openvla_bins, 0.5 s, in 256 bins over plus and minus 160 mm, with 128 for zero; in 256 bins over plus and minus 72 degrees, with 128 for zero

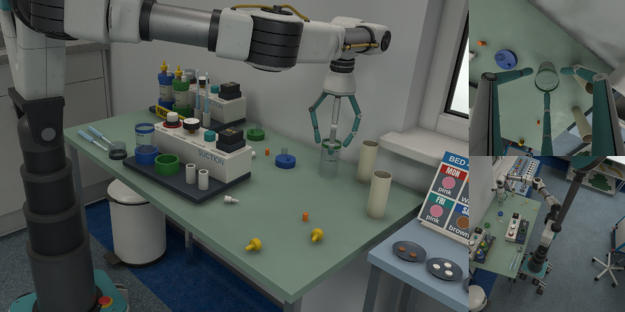R 260 -31 1230, -3 90 44, 72 32 -61, 68, tips 0 -41 199, 35 20 199, -34 20 199. Base. Camera 1394, 3 -90 -44

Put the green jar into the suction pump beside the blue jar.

128 128 128 128 128 128 88 128 131 128 125 126 128 131 125 128 128 128 128
